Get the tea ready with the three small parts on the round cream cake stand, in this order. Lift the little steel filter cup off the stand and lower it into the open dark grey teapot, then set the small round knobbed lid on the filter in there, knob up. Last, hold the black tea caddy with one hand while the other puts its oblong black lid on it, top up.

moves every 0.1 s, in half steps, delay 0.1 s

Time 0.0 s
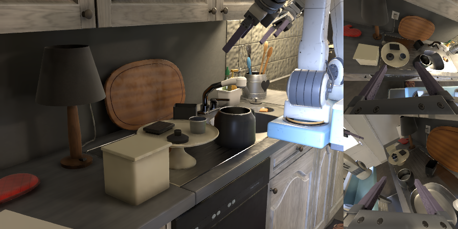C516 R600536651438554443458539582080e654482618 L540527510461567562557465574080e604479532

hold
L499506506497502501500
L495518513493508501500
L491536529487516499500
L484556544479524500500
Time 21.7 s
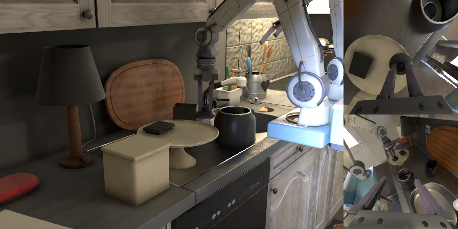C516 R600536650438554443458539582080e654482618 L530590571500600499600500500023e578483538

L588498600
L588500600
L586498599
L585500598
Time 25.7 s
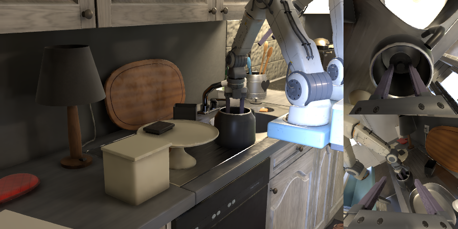C516 R597539651437555445459537583080e654482618 L561614610500600500600500500040e580494568

R413588504514522499500 L500400500503502499500
R406596504516524500500 L498398499506504497540
R405598506518526501500 L486412492514508496500
R405600506519526499500 L467432481519514495500
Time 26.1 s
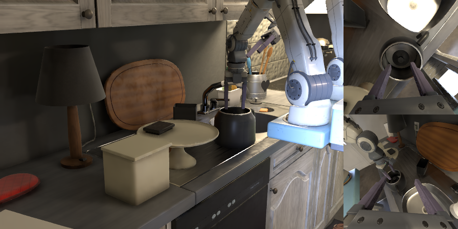C516 R583554651431559457470530590080e651482618 L561598610501600503600499498070e584488559

R405600506519526499500 L438456463522516494500
R402600507516526500500 L413476446525518493500
R402600507518526501500 L400492437525518491500
R404600508518526501500 L395500434527520492500
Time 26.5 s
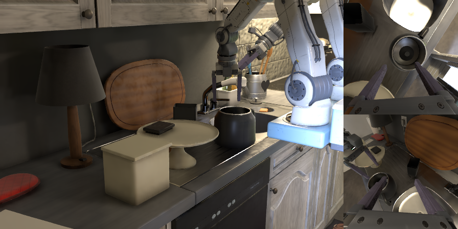C516 R566571653426562474484521596080e644484620 L550590604506599516599496489080e583484548

R405602506519526499500 L394504431530522492500
R407602507517528498500 L392506430532524493500
R405602506517528498500 L392504430533524491500
R407598507516526500500 L391504432534524492500
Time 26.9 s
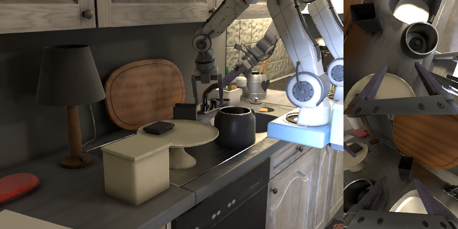C516 R550588654424564491498511599080e632489625 L532591593514594531597493476080e574485542

R414592507516524500500 L393504433534524492500
R425580506514520499500 L392504430533524494500
R444560505512516500500 L393504429532524493500
R461540503509512500500 L393502429530522492500
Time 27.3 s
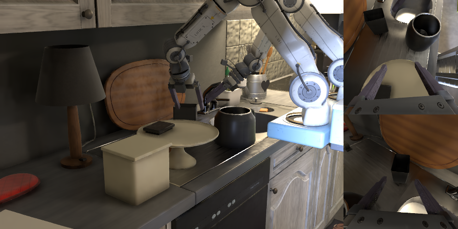C516 R536603655424565507511503599080e617498627 L513591581524585547592495461080e557492537

R478520502 L393504429527520492500
L395504429526518494500
R497502501 L404504434524516495500
L416502441519512495500
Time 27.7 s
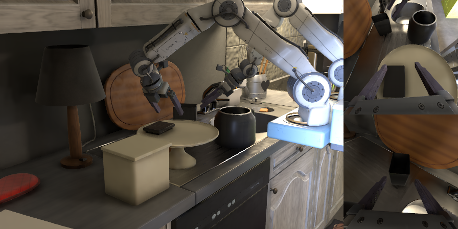C516 R532607655424564512515500599080e611502627 L493592568535574557586498449080e535510528

L438502456514508496500
L459502470507506499500
L477500485
hold
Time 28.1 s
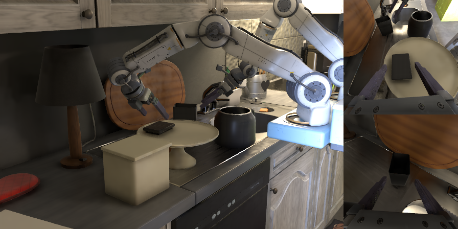C516 R532607655424564512515500599080e611502627 L485592562539570560584500445080e529519524

L495500497500500500500
hold
hold
hold
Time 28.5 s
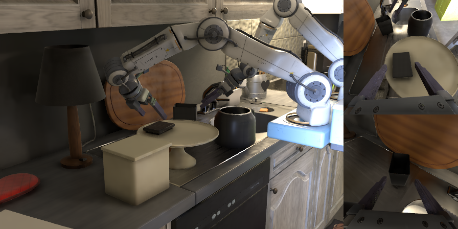C516 R532607655424564512515500599080e611502627 L484592561539570560584500445080e528521524

R490508497 L508514507
R478518494500502500500 L514528515500502500500
R461532496 L521544523
R447542500 L521548528
R440550505500502500500 L519544527
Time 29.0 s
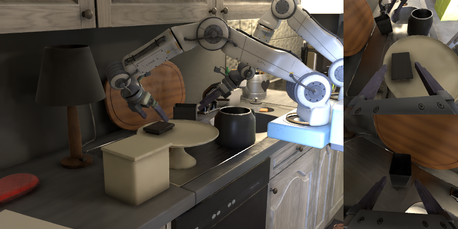C516 R529609654424564512516500599080e608505627 L486596563540570560583500445080e527521525

R438552509 L513536521
R444546510 L509522512
R454540508
R465530505
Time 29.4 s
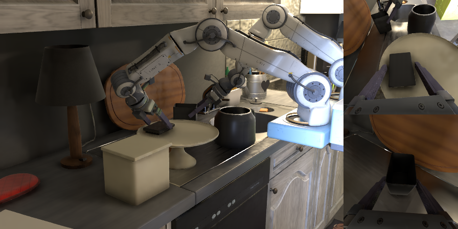C516 R519618656425564513517500599080e600514629 L489602567540570560583500444080e527522527

R475522504
R485512503 L500500500
hold
hold
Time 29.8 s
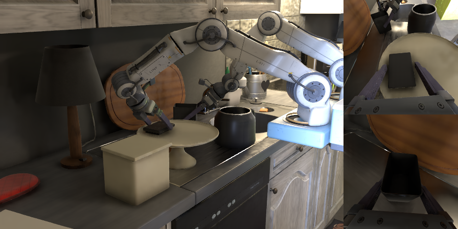C516 R514622656425564513517500599080e597519629 L489603567540570560583500444080e527522527

hold
R500500500500500500493 L500500500500500500493
hold
R500500500500500500493 L500500500500500500493
